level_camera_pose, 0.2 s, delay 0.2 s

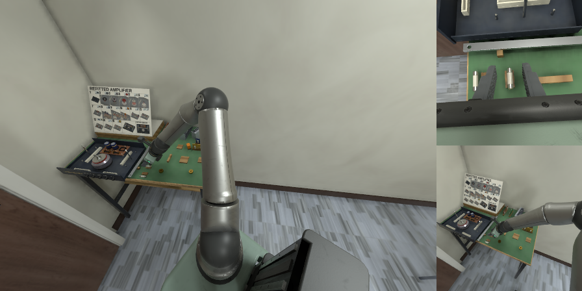R -405 634 519, -66 75 8, 12 0 99, 38. Camera 688, 0 70 71, 100 0 0
R399659380434575508512500599038

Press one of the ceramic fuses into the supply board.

R399665379433574506510501599020
